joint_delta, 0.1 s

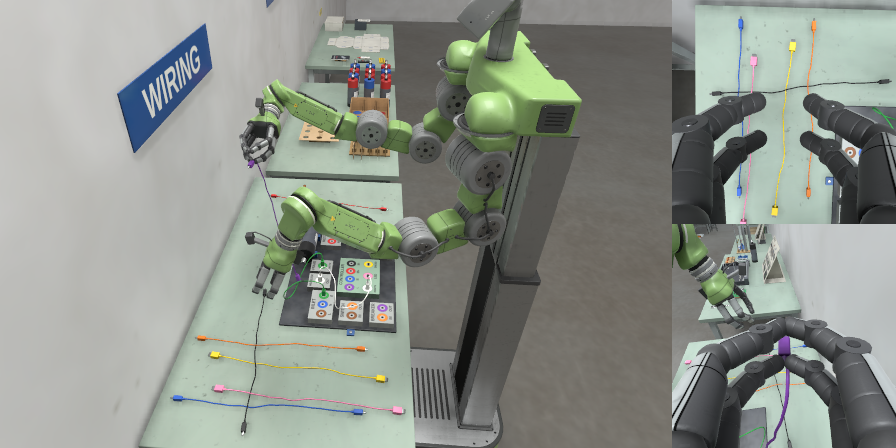R joints 1 26 65 24 108 -113 63, 648 28 1313, 12 94 -31, 99 -13 0, 0, tips 18 -3 145, 18 6 146, -18 8 147, -18 -8 146. L joints 20 -12 78 59 53 -128 119, 567 335 1123, 41 0 -91, 0 -100 0, 29, tips 18 23 147, 18 -23 147, -18 -23 147, -18 23 147. Torso joints 822. Base. Camera 325 1163 1925, 7 -80 -59, -100 -8 0

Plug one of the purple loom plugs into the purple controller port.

R516534458506408606472500t500536470i500450450m500449450r500551451 Lt500500500i500500500m500500500r500500500 B500500500
